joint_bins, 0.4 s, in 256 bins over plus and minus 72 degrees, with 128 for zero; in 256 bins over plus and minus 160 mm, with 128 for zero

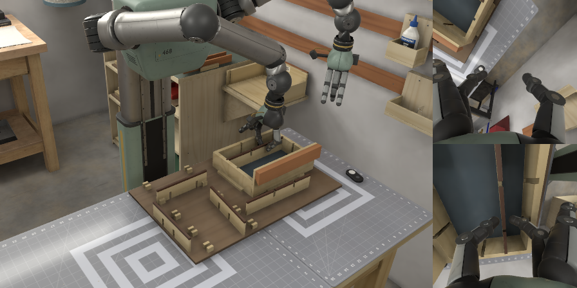R joints 110 -15 -120 84 -58 28 11, 435 128 62, -9 -4 -99, -100 0 9, 17, tips 0 -19 144, 23 95 136, 0 15 146, -23 92 138. L joints 136 48 -131 103 -79 27 80, 515 341 230, 0 1 -100, -55 84 0, 63, tips 0 42 145, 23 -100 131, 0 -39 147, -23 -103 129. Torso joints 847. Base. Camera 1341 -826 890, -65 54 -54, 62 79 4

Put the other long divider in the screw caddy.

133 134 129 130 126 132 125 57 128 124 128 128 129 127 128 132 128 128 133 124 128 128 128 128 128 128 128 129 128 128 128 128 128 128 128 128 128 128 128 128 128 128 128 128
